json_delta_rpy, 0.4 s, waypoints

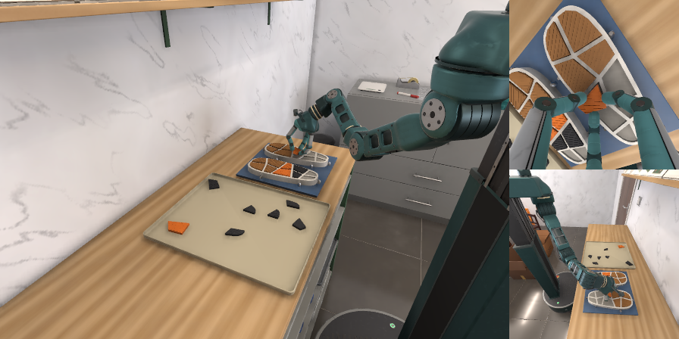R 352 -507 64, 23 0 -97, -97 -4 -23, 28, tips 0 -22 152, 20 11 151, -20 11 152. Base. Camera 416 602 622, 9 -85 -51, -99 -11 1

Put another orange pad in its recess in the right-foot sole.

{"arm": {"position": {"x": 1.0, "y": 0.9, "z": -7.9}, "rotation": {"roll": 0.2, "pitch": -0.2, "yaw": 0.2}, "grip": 0.10, "thumb": {"thumb_x": 0.0, "thumb_y": 3.0, "thumb_z": -1.0}, "index": {"index_x": -1.0, "index_y": -2.0, "index_z": 0.0}, "middle": {"middle_x": 1.9, "middle_y": -2.0, "middle_z": -1.0}}, "base": {"forward": 0.1, "left": 0.0, "turn_left": 0.1}}
